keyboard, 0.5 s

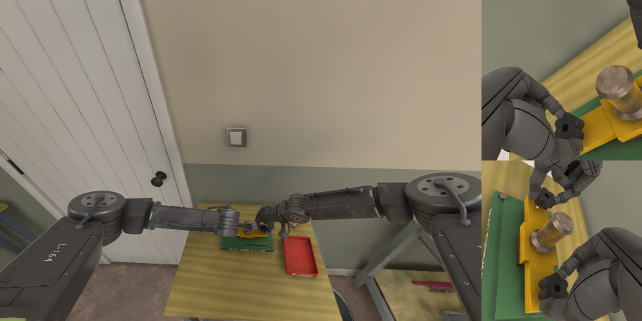R 88 595 372, 0 100 0, -81 0 58, 11, tips 14 23 105, 13 56 105, 5 37 54, -8 34 49, -18 34 44. L -37 594 377, 0 100 0, 12 0 -99, 11, tips 13 -23 104, 13 -57 105, 5 -37 56, -8 -34 51, -18 -33 46. Base. Camera 672, 0 59 81, 100 0 0

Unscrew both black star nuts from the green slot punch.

R> f1 x11 thumb 0 -11 2 index -2 10 3 middle 0 1 -1 ring -1 1 -1 little 0 -1 0 L> f1 s1 e1 x11 thumb 0 6 2 index -1 -7 2 middle 0 0 -1 little 0 0 -1
